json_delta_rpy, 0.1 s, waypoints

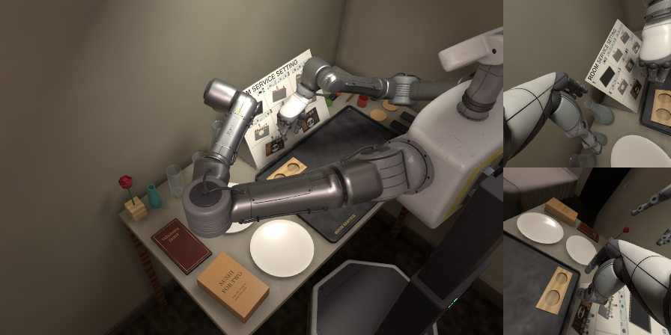R 522 94 201, 0 0 -100, -3 100 0, 21, tips 14 25 134, 16 77 136, 7 47 80, -11 43 71. L 602 293 322, 0 0 -100, -83 55 0, 104, tips 9 10 133, 25 -112 135, 6 -113 135, -11 -113 131. Base. Camera -206 820 1282, 50 -38 -78, -61 -79 0

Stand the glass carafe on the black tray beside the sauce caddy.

{"right": {"position": {"x": 0.6, "y": 1.3, "z": -0.2}, "rotation": {"roll": -0.1, "pitch": 0.1, "yaw": 0.0}, "grip": 0.21, "thumb": {"thumb_x": -0.1, "thumb_y": 0.1, "thumb_z": 0.0}, "index": {"index_x": 0.0, "index_y": -0.6, "index_z": 0.0}, "middle": {"middle_x": 0.0, "middle_y": 0.1, "middle_z": 0.2}, "ring": {"ring_x": 0.0, "ring_y": 0.9, "ring_z": -1.1}}, "left": {"position": {"x": 0.4, "y": 1.6, "z": -0.7}, "rotation": {"roll": 0.0, "pitch": 0.0, "yaw": 0.5}}, "base": {"forward": 37.3, "left": 84.4, "turn_left": -16.1}}
